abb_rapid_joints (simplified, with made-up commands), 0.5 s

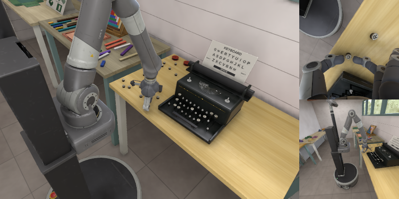R joints -15 21 -17 137 16 25 -62, 431 3 15, 4 4 -100, 83 56 5, 22, tips 0 -25 158, 30 123 158, 0 20 160, -30 125 157. Torso joints 684. Base. Camera -136 -575 784, 52 53 -67, 74 -67 5
MoveAbsJ [-15.2,21.1,-17.3,137.0,16.2,25.3,-62.3], v10, fine, tool0;
g_MoveTo 21.7;
Set_thumb [0.0,-25.1,158.3];
Set_index [30.3,123.4,158.2];
Set_middle [0.0,19.9,160.2];
Set_ring [-30.3,124.8,156.7];
Set_torso [683.6];
Set_base [0.0,0.0,0.0];

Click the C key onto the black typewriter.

MoveAbsJ [-14.8,21.6,-16.8,137.1,16.9,24.6,-62.5], v10, fine, tool0;
g_MoveTo 5.9;
Set_thumb [0.0,-17.2,157.6];
Set_index [30.3,125.2,156.5];
Set_middle [0.0,10.5,160.2];
Set_ring [-30.3,124.9,156.6];
